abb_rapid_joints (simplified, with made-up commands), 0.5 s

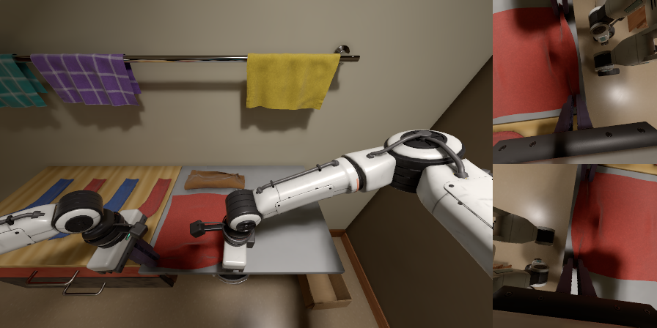R joints 87 10 -109 108 79 -63 10, 323 51 775, -1 17 -98, 100 1 0, 11. L joints 52 74 -73 128 74 -74 -36, 320 271 775, 0 -14 -99, -100 -1 0, 8. Torso joints 323. Base. Head 0 42. Camera 153 0 1299, 74 0 -67, 0 -100 0
T_ROB_R: MoveAbsJ [86.6,10.1,-109.0,108.5,78.6,-62.8,10.5], v10, fine, tool0;
T_ROB_R: g_MoveTo 10.9;
T_ROB_L: MoveAbsJ [51.6,74.5,-73.4,128.3,74.3,-73.8,-36.3], v10, fine, tool0;
T_ROB_L: g_MoveTo 8.4;
Set_torso [323.1];
Set_base [0.0,0.0,0.0];
Set_head [0.1,42.0];

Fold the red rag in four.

T_ROB_R: MoveAbsJ [86.2,10.4,-109.1,107.2,78.8,-62.5,9.1], v20, fine, tool0;
T_ROB_R: g_MoveTo 7.0;
T_ROB_L: MoveAbsJ [51.7,73.6,-73.3,126.8,74.3,-73.8,-36.9], v20, fine, tool0;
T_ROB_L: g_MoveTo 5.8;
